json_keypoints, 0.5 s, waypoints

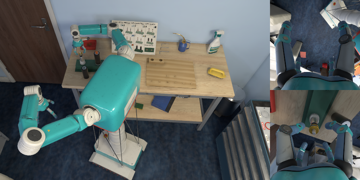R 504 -351 209, 0 1 -100, 0 100 1, 68, tips 0 -40 123, 40 0 123, 0 41 123, -40 0 123. L 291 307 391, 0 1 -100, 1 -100 -1, 126, tips 0 73 123, 73 0 123, 0 -73 123, -73 0 123. Base. Camera -418 675 1552, 21 -53 -83, -91 -41 3
{"right": {"points": [503.4, -352.2, 328.8, 503.6, -395.3, 208.5, 503.7, -307.6, 209.1], "thumb": [0.0, -40.5, 122.9], "index": [40.5, 0.0, 122.8], "middle": [0.0, 40.6, 123.4], "ring": [-40.4, 0.0, 123.2]}, "left": {"points": [291.1, 306.1, 511.0, 292.0, 234.0, 390.4, 290.8, 380.1, 391.5], "thumb": [0.0, 72.7, 123.1], "index": [72.8, 0.0, 123.1], "middle": [0.0, -72.8, 123.1], "ring": [-72.8, 0.0, 123.1]}, "base": [0.0, 0.0, 0.000]}

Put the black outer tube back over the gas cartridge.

{"right": {"points": [443.2, -283.5, 333.8, 443.3, -326.7, 213.6, 443.3, -238.9, 214.1], "thumb": [0.0, -40.6, 122.9], "index": [40.6, 0.0, 122.7], "middle": [0.0, 40.7, 123.3], "ring": [-40.5, 0.0, 123.1]}, "left": {"points": [291.0, 306.1, 511.0, 291.9, 234.0, 390.4, 290.7, 380.1, 391.5]}, "base": [0.2, 0.0, 0.001]}
